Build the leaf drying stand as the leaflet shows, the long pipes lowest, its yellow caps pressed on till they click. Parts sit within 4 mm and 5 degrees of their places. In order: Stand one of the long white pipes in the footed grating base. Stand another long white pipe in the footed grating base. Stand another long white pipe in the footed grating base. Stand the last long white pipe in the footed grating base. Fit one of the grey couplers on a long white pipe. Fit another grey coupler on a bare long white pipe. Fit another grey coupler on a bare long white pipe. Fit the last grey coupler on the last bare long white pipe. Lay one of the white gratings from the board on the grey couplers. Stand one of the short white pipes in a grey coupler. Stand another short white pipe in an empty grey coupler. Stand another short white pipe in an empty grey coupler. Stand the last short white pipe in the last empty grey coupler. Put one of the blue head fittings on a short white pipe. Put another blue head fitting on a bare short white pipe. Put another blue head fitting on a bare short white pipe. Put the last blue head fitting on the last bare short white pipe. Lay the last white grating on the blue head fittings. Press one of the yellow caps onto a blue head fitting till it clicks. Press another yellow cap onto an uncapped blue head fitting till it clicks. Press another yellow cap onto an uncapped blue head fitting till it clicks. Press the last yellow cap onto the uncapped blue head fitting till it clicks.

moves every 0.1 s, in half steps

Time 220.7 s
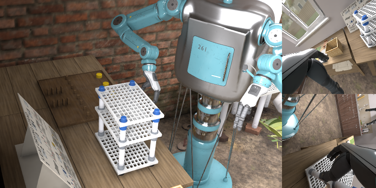C532 R523718590457588481565515425052t515513625i521581626m504580626e492662675 L610681511500600500559500581096t515512623i521394624m504394625e681678536

R476534546455550474500
R479532543460550481500
R481532544466556487500
R479532548472562489500
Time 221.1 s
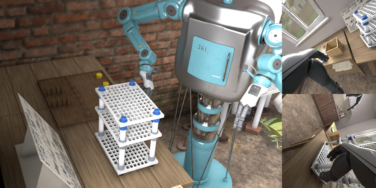C532 R518725599460587473531485406052t515513625i521581626m504580626e500658694 L610681511500600500559500581096t515512623i521394624m504394625e681678536

R476530549478572491500
R473530547485578490500
R468528547493582487500
R466526548500582482500e564548511
